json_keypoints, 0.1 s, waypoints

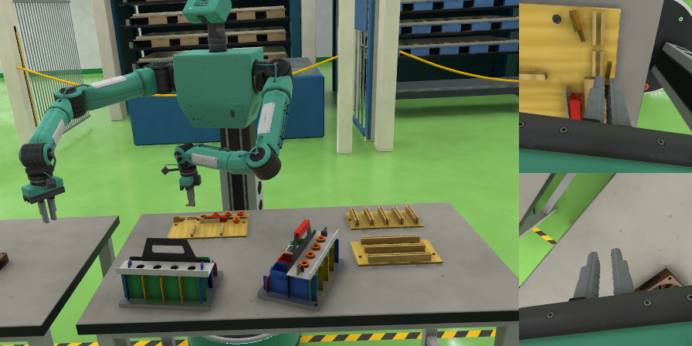R 757 -347 218, -1 -3 -100, 93 -37 0, 15. L 271 -86 76, 0 1 -100, -99 -12 0, 4. Base. Camera 1841 672 815, -90 -27 -34, -27 96 -5
{"right": {"points": [758.9, -343.5, 338.3, 741.3, -340.3, 218.4, 773.6, -353.1, 218.3]}, "left": {"points": [270.3, -87.4, 196.4, 258.6, -87.6, 76.3, 282.4, -84.6, 76.4]}, "base": [0.0, 0.0, 0.000]}

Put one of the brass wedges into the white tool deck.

{"right": {"points": [757.2, -344.0, 338.3, 739.4, -340.9, 218.4, 771.7, -353.7, 218.3]}, "left": {"points": [269.1, -87.2, 195.4, 259.3, -87.9, 75.4, 279.2, -85.5, 75.4]}, "base": [26.8, 9.7, 0.048]}
